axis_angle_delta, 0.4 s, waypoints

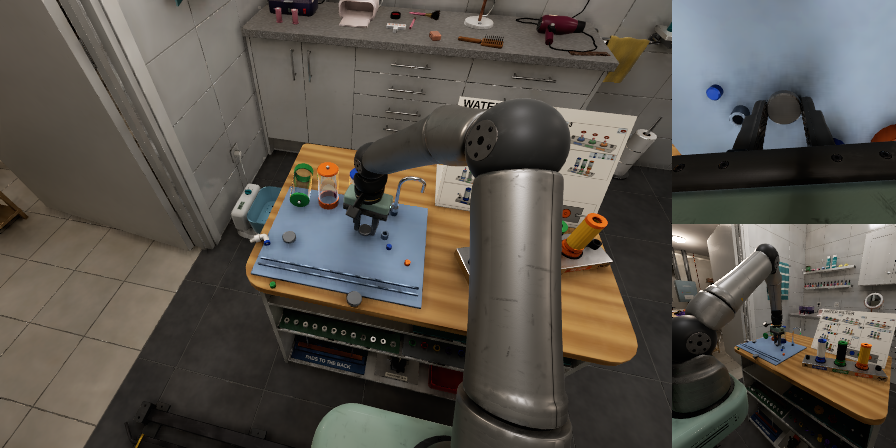R 561 213 39, 0 0 -100, 17 99 0, 34. Base. Camera 8 167 712, 63 14 -77, 22 -98 0

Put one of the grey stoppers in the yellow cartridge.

position: 0.5 -5.4 6.7; rotation: 0.38 -0.92 -0.11 0.1; gripper: 3.0
base: 0.0 0.0 0.0
